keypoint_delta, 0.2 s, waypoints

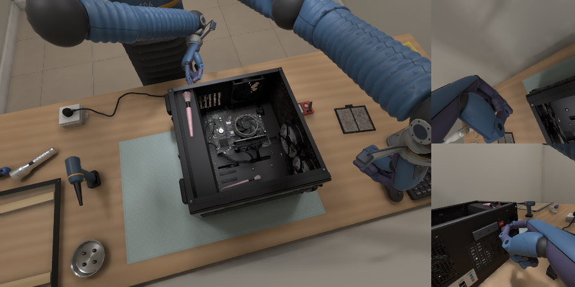R -43 683 535, 50 58 -65, -72 -14 -68, 0, tips 35 90 106, 27 115 143, 5 31 67, -8 28 61. L 338 486 146, -10 89 44, -56 -42 72, 0, tips 22 -47 90, 16 -41 142, 6 -35 81, -9 -31 71. Camera 816, 0 93 38, 100 0 0

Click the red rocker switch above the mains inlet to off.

R500502495502500503502500502t500500501i505504498m500500500r500500500 L499502499500500501500500501t500500500i500498501m500500500r500500500
